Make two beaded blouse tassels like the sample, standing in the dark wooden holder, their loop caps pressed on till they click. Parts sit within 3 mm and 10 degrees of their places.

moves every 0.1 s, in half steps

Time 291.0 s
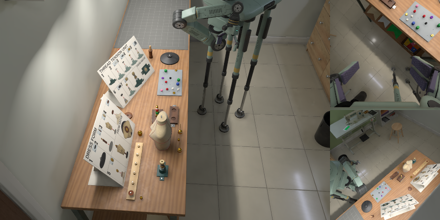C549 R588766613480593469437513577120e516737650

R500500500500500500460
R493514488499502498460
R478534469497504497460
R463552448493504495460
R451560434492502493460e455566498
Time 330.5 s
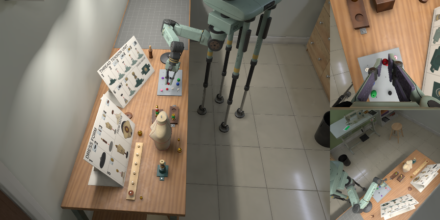C549 R498814586477593472406487531016e497776691

R514472391485496510500e488490415
R512476387491496502500e492488401
R509478390504496492500e499484388
R509478387512496483500
R509480390516498479500
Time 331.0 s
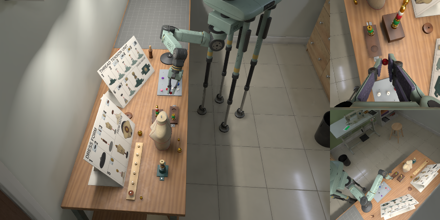C549 R501807557480593469405489528016e496772662

R509484390518498481500
R509490400516496485500
R509496410516496487500
R505506434511498491500
R503514453506500495500
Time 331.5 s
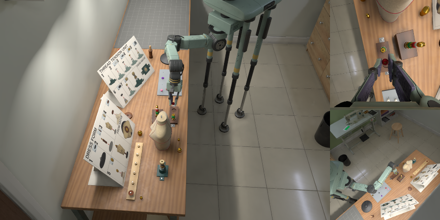C549 R503805533495599484403500525016e507769630

R501520479
R499518496500500500500
R500512503
R500508503
hold
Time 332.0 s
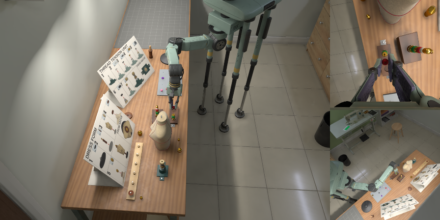C549 R503809530496599485403500525016e508771627

hold
hold
R499500498
R499502493
R500506490
R500508490
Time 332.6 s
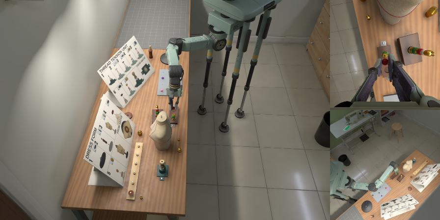C549 R503810529496599485403500525016e508771626

R498506491
R498506491
R499508493
R500510497
R500512500
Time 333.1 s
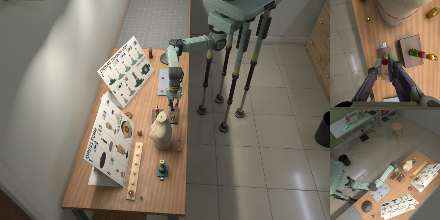C549 R503812527496599485403500525016e509772624

hold
hold
hold
R500520500
R500540500
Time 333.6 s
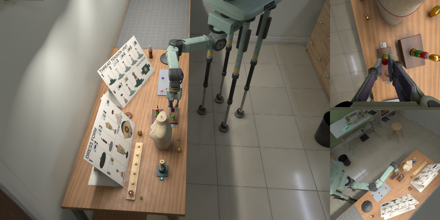C549 R503815527496599485403500525016e508773625

R500542500
R500526500500500500511
R500514500
hold
hold
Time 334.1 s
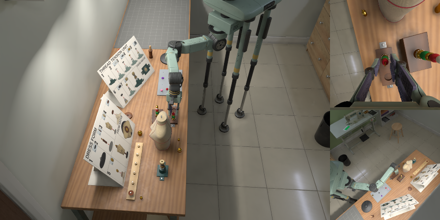C549 R503821527496599485403500525027e507777625

hold
hold
R500468500
R502438506
R505430532494502505500
R510448564489502509500
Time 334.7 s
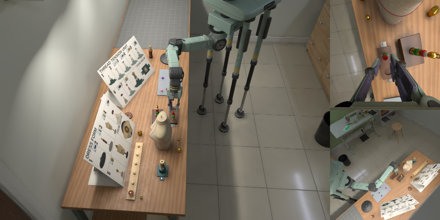C549 R504811530495598483403499525027e507771628

R512476588486504511500e453492613
R516494603484504513500e453504626
R517510607489504509500
R517516607498506504500
R516524608506506498500
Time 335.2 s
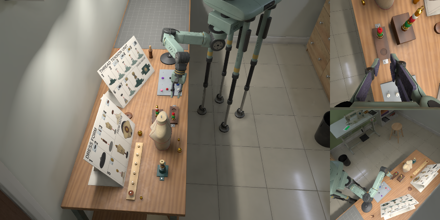C549 R508809556484595473405493530027e497771658

R516528605511506494500
R516532608515506490500
R516532605518508488500
R517534600520508484500
R516534583519508482500
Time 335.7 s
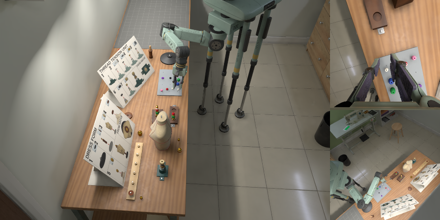C549 R512817583491598485406496535027e496774678

R511536561516506487500
R506534536511504491500
R502528519
R502520509
R501512504
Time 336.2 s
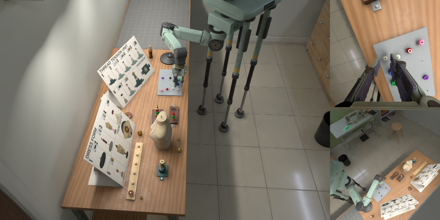C549 R513824592497600493407500538027e496777684

R501508502
hold
hold
hold
R498516501
